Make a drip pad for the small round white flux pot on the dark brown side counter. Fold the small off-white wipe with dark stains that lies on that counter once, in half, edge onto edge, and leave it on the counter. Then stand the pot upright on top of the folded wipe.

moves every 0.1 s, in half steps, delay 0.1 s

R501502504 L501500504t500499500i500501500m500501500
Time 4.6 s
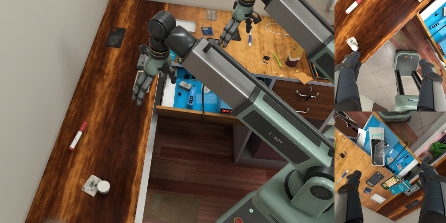C549 R584701523500600500422500437126t500425646i512574647m488574647e602648508 L505695438500600500578500563126t500575645i512426647m488426647e526643427

L493508496500498500500t500488500i500512500m500512500
L479522483500494500500i500512500m500512500
L459544464500488500500t500489500i500511500m500511500
L438564445500484500500t500493500i500511500m500511500
L422580431498482501500t500494500i500511500m500511500
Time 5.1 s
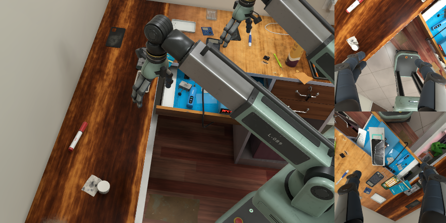C549 R584701523500600500422500437126t500425646i512574647m488574647e602648508 L501699434500600500575500566105t500562646i512439647m488439647e521648423

L410590420498480501500t500495500i500511500m500511500
L407594414498478501500t500494500i500511500m500511500
L406596412499478502500t500493500i500504500m500504500
L407598414499478502500t500492500i500504500m500504500
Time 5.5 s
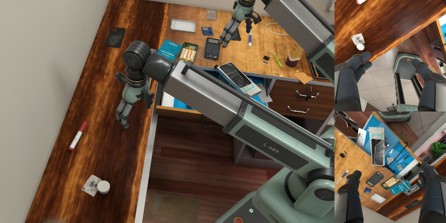C549 R584701523500600500422500437126t500425646i512574647m488574647e602648508 L487714420501600500567500575085t500555646i512453647m488453647e508661412

L407600416499478502500t500491500i500503500m500503500
L410604418500478500500t500499500i500504500m500504500
L413610421500478500500t500488499i500513499m500513499
L421614427499480502500t500498500i500501500m500501500
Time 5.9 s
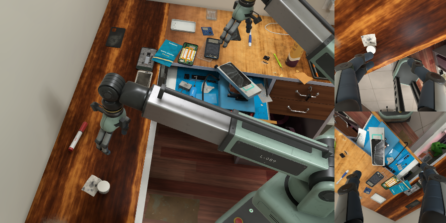C549 R584701523500600500422500437126t500425646i512574647m488574647e602648508 L471731406500600500556500583074t500548646i512457647m488457647e493675400

L430616437499482502500t500498500i500501500m500501500
L446604451499484502500t500502500i500495500m500495500
L463584465498488501500
L477556479i500497500m500497500
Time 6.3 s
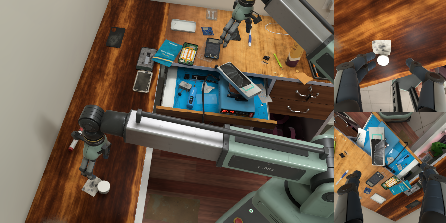C549 R584701523500600500422500437126t500425646i512574647m488574647e602648508 L460750395500600499547500588068t500544646i512459647m488459647e484690392

hold
L496510501501498502500
L501502502
hold
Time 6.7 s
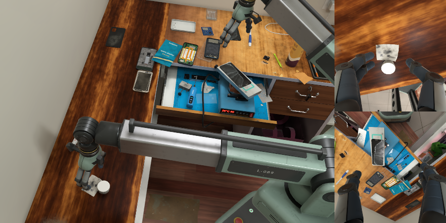C549 R584701523500600500422500437126t500425646i512574647m488574647e602648508 L457755393500600499545501589070t500544646i512457647m488457647e483693391

hold
hold
hold
L500498506
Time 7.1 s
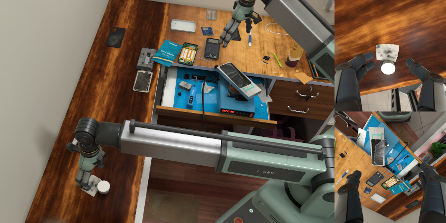C549 R584701523500600500422500437126t500425646i512574647m488574647e602648508 L458755393499600499545501589070t500544646i512457647m488457647e483693391

hold
hold
hold
Lt500499500i500501500m500501500
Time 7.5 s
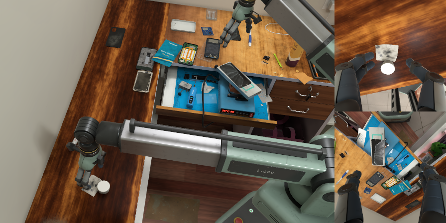C549 R584701523500600500422500437126t500425646i512574647m488574647e602648508 L458755394499600499545501589070t500544646i512457647m488457647e483693391

L500504500t500488500i500512500m500512500
L498508499
L497512497t500488500i500512500m500512500
L497512497t500488500i500512500m500512500
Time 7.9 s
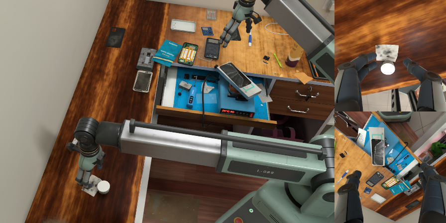C549 R584701523500600500422500437126t500425646i512574647m488574647e602648508 L457756393499600499545501589054t500536646i512465647m488465647e483694391

L497512497t500487500i500513500m500513500
L497512497t500489500i500512500m500512500
L497512497t500491497i500507498m500507498
L497510497t500497500i500504500m500504500
